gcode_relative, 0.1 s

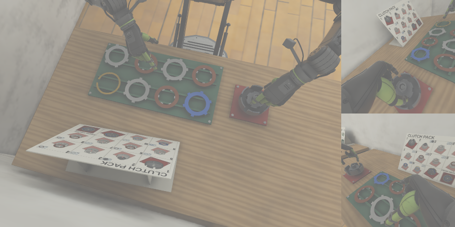R 438 -110 141, -13 56 -82, 97 24 1, 72, tips 15 -12 123, 16 106 124, 6 44 74, -10 40 67, -21 39 60. L 493 301 111, -13 -23 -96, -87 49 0, 45, tips 15 -6 125, 15 -88 126, 6 -44 75, -10 -40 66, -21 -39 60. Base. Camera 873 87 881, -29 -11 -95, -25 97 -3

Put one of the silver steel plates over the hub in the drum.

T1 G91 G1 X-0.8 Y1.1 Z-2.0 A0.0 B0.0 C0.0 S71.8
T2 G91 G1 X-3.1 Y-11.2 Z-0.5 A-1.0 B0.2 C2.3 S57.5
T2 M100 (thumb) 0.0 9.1 -1.0
T2 M100 (index) 0.0 -9.0 -1.0
